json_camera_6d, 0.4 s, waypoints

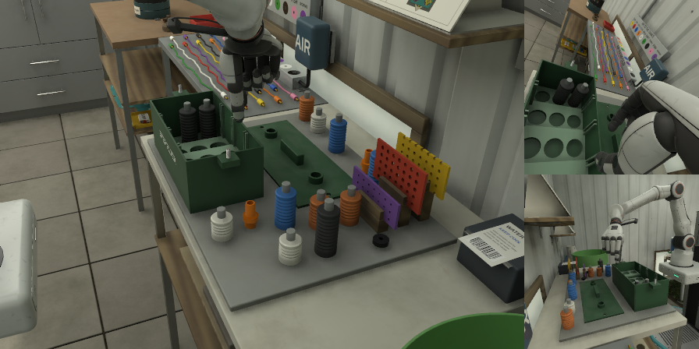R -43 -143 1054, 0 82 57, 9 -57 82, 25, tips 22 34 177, 22 99 178, 9 62 105, -14 56 93, -31 56 85. Base. Camera 612, 0 -85 -52
{"arm": {"position": [-0.043, -0.143, 1.054], "rotation": [-0.996, -0.053, 0.073, 0.090, -0.570, 0.816], "gripper": 0.025, "thumb": [0.022, 0.034, 0.177], "index": [0.022, 0.099, 0.178], "middle": [0.009, 0.062, 0.105], "ring": [-0.014, 0.056, 0.093], "little": [-0.031, 0.056, 0.085]}, "base": [0.000, 0.000, 0.000]}

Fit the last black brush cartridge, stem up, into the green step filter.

{"arm": {"position": [0.034, -0.076, 0.945], "rotation": [-0.998, -0.038, 0.052, 0.064, -0.571, 0.818], "gripper": 0.025, "thumb": [0.022, 0.034, 0.177], "index": [0.021, 0.098, 0.178], "middle": [0.009, 0.062, 0.105], "ring": [-0.014, 0.057, 0.094], "little": [-0.030, 0.056, 0.084]}, "base": [0.000, 0.000, 0.000]}
